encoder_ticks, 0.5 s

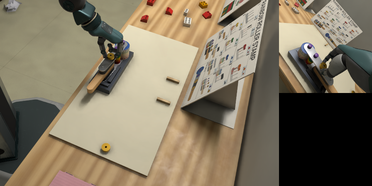R joints 21 70 127 -54 0, 418 -120 106, 0 0 -100, 93 -36 0, 10, tips 9 29 124, 17 64 125, 7 44 70. Torso joints 858. Base. Camera 289 -805 763, 22 59 -78, 97 -24 10
2285,2841,3495,1438,2048,10,9,29,124,17,64,125,7,44,70,858,0,0,2048

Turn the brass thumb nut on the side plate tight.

2288,2841,3495,1438,2048,17,16,24,124,14,69,125,7,44,69,858,0,0,2048
